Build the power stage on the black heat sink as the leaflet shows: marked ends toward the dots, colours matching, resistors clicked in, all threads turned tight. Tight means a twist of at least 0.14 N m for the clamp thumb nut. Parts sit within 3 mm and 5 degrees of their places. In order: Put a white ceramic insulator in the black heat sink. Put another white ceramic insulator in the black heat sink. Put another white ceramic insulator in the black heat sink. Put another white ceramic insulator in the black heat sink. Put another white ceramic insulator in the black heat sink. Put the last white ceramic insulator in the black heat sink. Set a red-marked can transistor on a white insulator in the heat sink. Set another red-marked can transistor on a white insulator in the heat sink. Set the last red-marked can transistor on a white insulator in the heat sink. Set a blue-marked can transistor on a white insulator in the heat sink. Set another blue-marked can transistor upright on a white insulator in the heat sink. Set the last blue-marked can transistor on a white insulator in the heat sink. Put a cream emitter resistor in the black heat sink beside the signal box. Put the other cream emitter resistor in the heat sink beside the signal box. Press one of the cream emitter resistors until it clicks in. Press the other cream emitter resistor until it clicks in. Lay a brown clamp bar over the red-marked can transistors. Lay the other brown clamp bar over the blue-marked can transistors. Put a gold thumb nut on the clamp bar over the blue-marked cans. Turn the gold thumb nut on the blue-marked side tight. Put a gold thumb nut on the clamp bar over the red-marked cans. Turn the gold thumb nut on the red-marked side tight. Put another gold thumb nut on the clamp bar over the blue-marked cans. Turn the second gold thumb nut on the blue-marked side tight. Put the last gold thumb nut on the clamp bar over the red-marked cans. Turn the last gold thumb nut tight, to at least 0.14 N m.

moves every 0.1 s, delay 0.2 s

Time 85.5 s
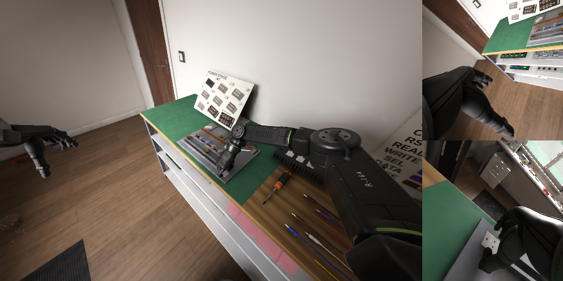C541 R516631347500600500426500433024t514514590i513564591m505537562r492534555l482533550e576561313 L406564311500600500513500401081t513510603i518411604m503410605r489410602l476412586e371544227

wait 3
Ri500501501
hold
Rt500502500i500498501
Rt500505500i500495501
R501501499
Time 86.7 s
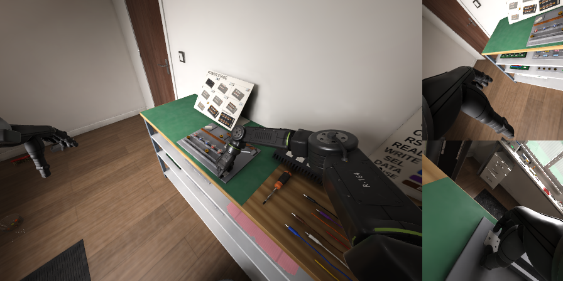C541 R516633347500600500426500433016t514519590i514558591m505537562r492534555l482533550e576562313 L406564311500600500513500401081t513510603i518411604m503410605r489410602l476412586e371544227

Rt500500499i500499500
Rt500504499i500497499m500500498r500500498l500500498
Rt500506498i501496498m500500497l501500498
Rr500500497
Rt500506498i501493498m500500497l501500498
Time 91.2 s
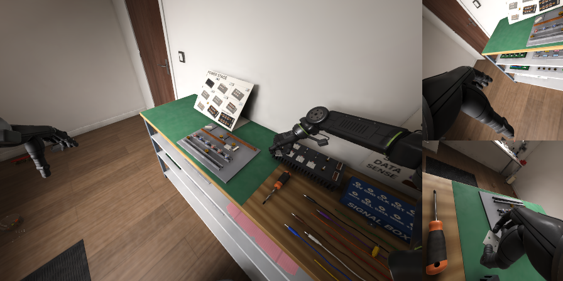C541 R577609356500600500401500513015t514520591i514557592m505538553r491536547l482535543e614550284 L406564311500600500513500401081t513510603i518411604m503410605r489410602l476412586e370544227

R558499508500524500500e506499489
R558500508500524500500
R558499508501523499500
R558500508501523499500
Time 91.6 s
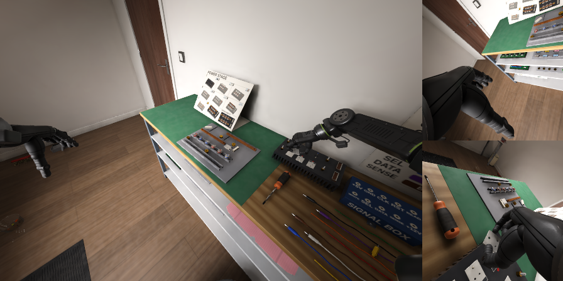C541 R597609359499600499409499540015t514520591i514557592m505538553r491536547l482535543e617551280 L406564311500600500513500401081t513510603i518411604m503410605r489410602l476412586e370544227

R555507507500522499500
R549516506500521499500
R536523504500515499500
R520524503501509499500
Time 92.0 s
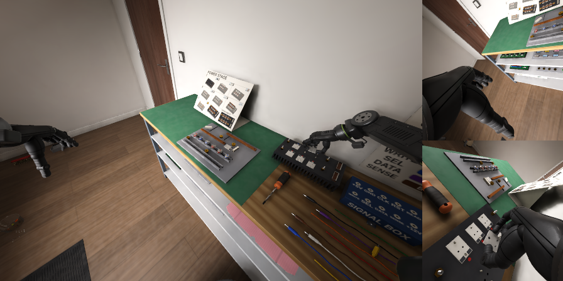C541 R616610362499600500423500563015t514520591i514557592m505538553r491536547l482535543e617553280 L406563311500600500513500401081t513510603i518411604m503410605r489410602l476412586e370544227

R508520501
R502514500
R500508499
hold
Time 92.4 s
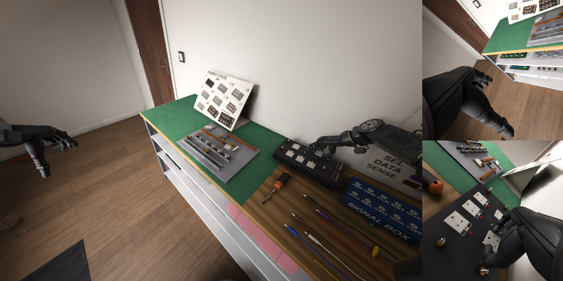C541 R623618363500600500430500571015t514520591i514557592m505538553r491536547l482535543e616556282 L406564311500600500513500401081t513510603i518411604m503410605r489410602l476412586e370544227

hold
hold
hold
hold
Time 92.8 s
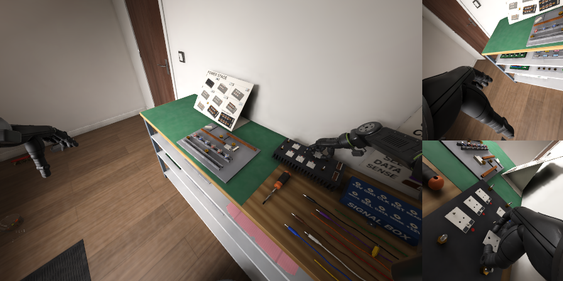C541 R623619363500600500430500571015t514520591i514557592m505538553r491536547l482535543e616557282 L406564311500600500513500401081t513510603i518411604m503410605r489410602l476412586e370544227

hold
R499499499
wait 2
R499500499500499500500
R500501500499498500500
hold
R500500500
R500499500500499500500
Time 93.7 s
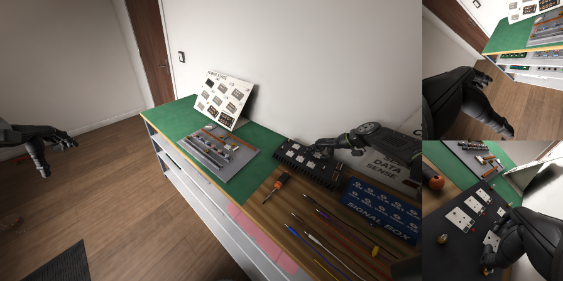C541 R623620364500600500429500570015t514520591i514557592m505538553r491536547l482535543e615557283 L406564311500600500513500401081t513510603i518411604m503410605r489410602l476412586e370544227

hold
R500499499
hold
hold
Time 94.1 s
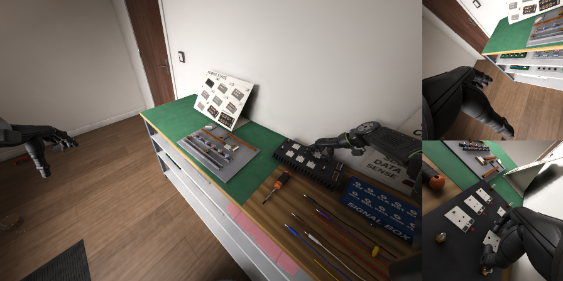C541 R623620364500600499428500570015t514520591i514557592m505538553r491536547l482535543e614557284 L406564311500600500513500401081t513510603i518411604m503410605r489410602l476412586e370544227

R499501499
R500503499501500499500
R500505499
R500505499
R500505499
hold
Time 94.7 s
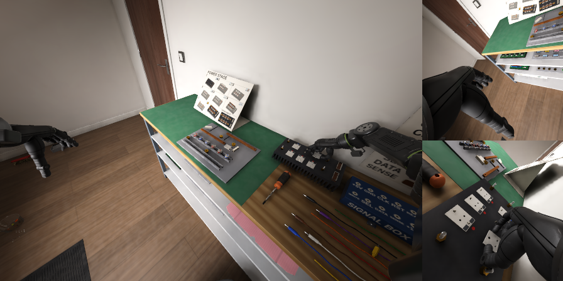C541 R623621364501600500428500570015t514520591i514557592m505538553r491536547l482535543e614558284 L406564311500600500513500401081t513510603i518411604m503410605r489410602l476412586e370544227

R499502499
hold
hold
hold
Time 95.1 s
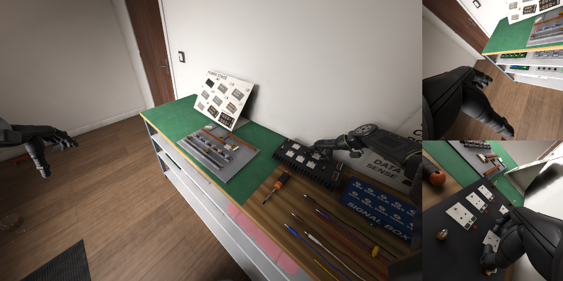C541 R624622364501600500428500570015t514520591i514557592m505538553r491536547l482535543e614558284 L406564311500600500513500401081t513510603i518411604m503410605r489410602l476412586e370544227

Rt500503499i501496499
Rt499500500i500499500
Rt500499500i500501500
Rt500498500i500502500
